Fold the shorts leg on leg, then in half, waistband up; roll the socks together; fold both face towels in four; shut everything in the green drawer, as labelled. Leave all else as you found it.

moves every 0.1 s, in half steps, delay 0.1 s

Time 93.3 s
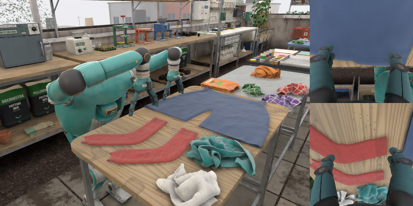C523 R487605482500600500571500571126t500425646i512574647m488574647e429559437 L526617557500600500429500430126t500575645i512426647m488426647e530572630

hold
R500496500 L500496500
R500488500e506506498 L500490500e500494500
R498478501e509506498 L500480500e500486500
R500472500e507496500 L500470500e500476500
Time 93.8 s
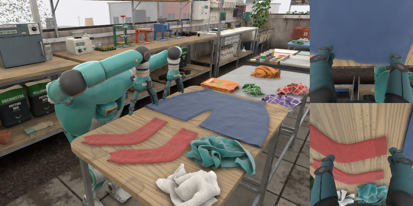C523 R487602482500600500571500571126t500425646i512574647m488574647e430559437 L526614557500600499429500430126t500575645i512426647m488426647e530570630

R500464500e507486502 L498462501e500468500
R500454500e505478504 L500454500499500498500e499462498
R498450501e505474506 L500450500e499458498
R500448500499500498500e502468506 L500448500e497456500
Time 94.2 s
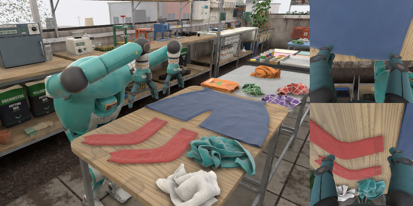C523 R487592482500600500571500571126t500425646i512574647m488574647e431555438 L525604557501600499429500430126t500575645i512426647m488426647e530562630

R500454500e500468507 L500454500e497456500
R500464500e501470504 L500462500e496458501
R501462502e501470504 L500462500e496458501
R500458500e500468507 L500460500e496458501
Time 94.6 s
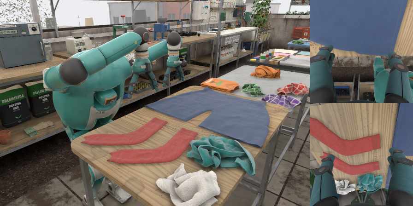C523 R487583482501600500571500571126t500425646i512574647m488574647e431548439 L525595557500600499429499430126t500575645i512426647m488426647e529553630

R500462500e499468506 L500462500e496460501
R500466500e499470506 L500464500e497462502
R500464500e499468506 L500462500499500498500e495460504
R498460501e498466507 L500462500e494454502
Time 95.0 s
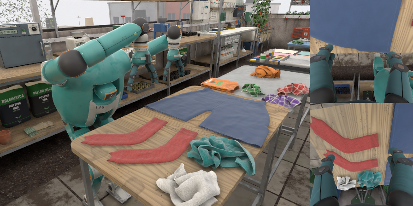C523 R487574482501600500571500571126t500425646i512574647m488574647e431541440 L525586557501600498429499430126t500575645i512426647m488426647e528544630

R498458501e498464507 L500460500e492450503
R500458500e496462508 L501458502e492448503
R500458500499500498500e494460509 L500458503e491446504
R500456500e494458509 L498456501e488442504
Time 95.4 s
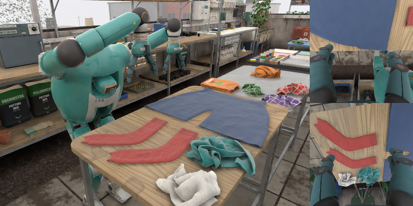C523 R487565482501600499571500571126t500425646i512574647m488574647e430532442 L525577557501600498429500430126t500575645i512426647m488426647e526533631

R498456501e494456512 L500456500499500498500e486436505
R498456501e492456513 L500456500e484432505
R500456500e489454516 L500456500e481428505
R500454500e489452518 L498454501e476420505
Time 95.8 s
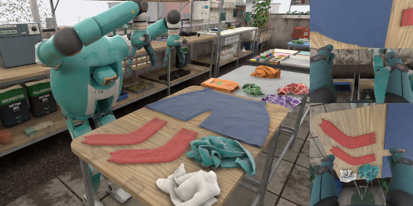C523 R486554482501600499571500571126t500425646i512574647m488574647e428522445 L525567557502600498429500430126t500575645i512426647m488426647e523518632

R498456501e487456520 L498456501e472414503
R500460500e487460522 L500458500e466410501
R502468499e487466525 L502466499e464410495
R502478499e485470529 L502474499e459406489
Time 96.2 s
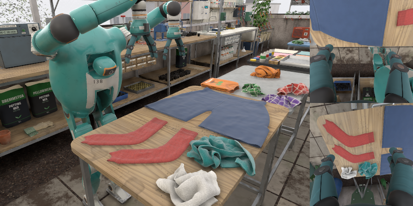C523 R486545482501600499571500571126t500425646i512574647m488574647e425514449 L525558557501600498429500430126t500575645i512426647m488426647e516498632

R502488499501500502500e487482525 L502486499501500502500e461418485
R503502498e498502514 L502498499502500503500e477452483
R502512496502500503500e506516501 L502508499e494488489
Le501504502
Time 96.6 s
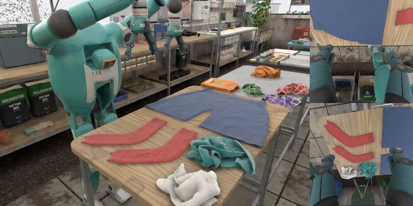C523 R487546482499600501571500571126t500425646i512574647m488574647e424513453 L525557557499600500429499430126t500575645i512426647m488426647e510486628

R501492502 L500492500499500498500
hold
hold
L500498500 E508500
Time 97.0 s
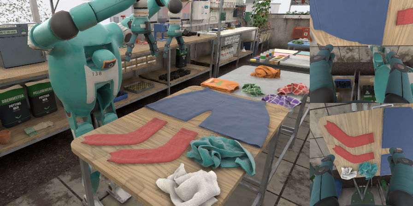C523 R487545482500600501571500571126t500425646i512574647m488574647e424513453 L525557557500600500429500430126t500575645i512426647m488426647e510486629

E532500
E566501
E596501
E611501
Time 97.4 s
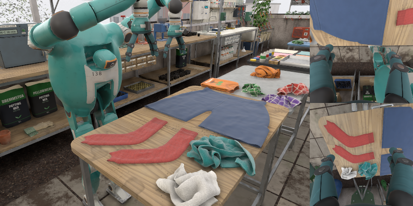C523 R487545482500600501571500571126t500425646i512574647m488574647e424513453 L526557557500600500429500430126t500575645i512426647m488426647e510486629

E608501
E585500
E551500
hold
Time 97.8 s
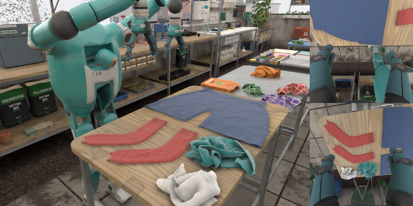C523 R487545482500600501571500571126t500425646i512574647m488574647e424513453 L526557557500600500429500430126t500575645i512426647m488426647e510486629

hold
hold
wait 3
E496501
E477508
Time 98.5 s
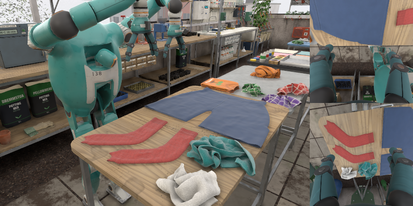C523 R487545482500600501571500571126t500425646i512574647m488574647e424513453 L526557557500600500429500430126t500575645i512426647m488426647e510486629

E446518
E412529
E386538
E376541
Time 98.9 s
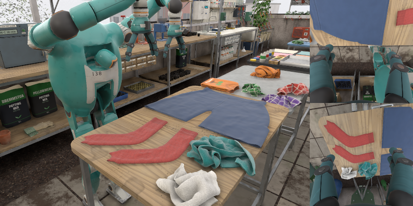C523 R487545482500600501571500571126t500425646i512574647m488574647e424513453 L526557557500600500429500430126t500575645i512426647m488426647e510486629

E383539
E408531
E443519
hold
